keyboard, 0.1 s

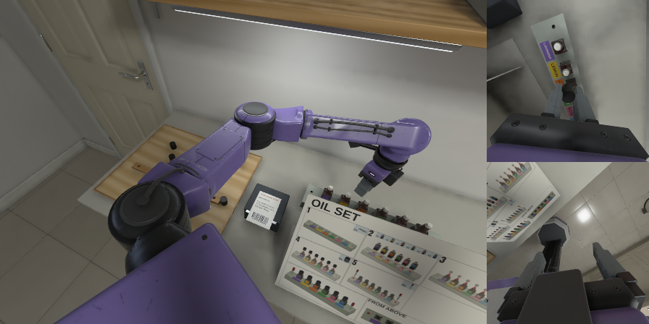R 375 297 -144, 0 100 0, 60 0 -80, 94. L 357 524 338, -1 100 0, 82 1 57, 24. Base. Head 53 50. Camera 1538, 0 77 64, 100 0 0

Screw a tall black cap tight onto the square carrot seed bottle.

L> d3 f6 s1 x10
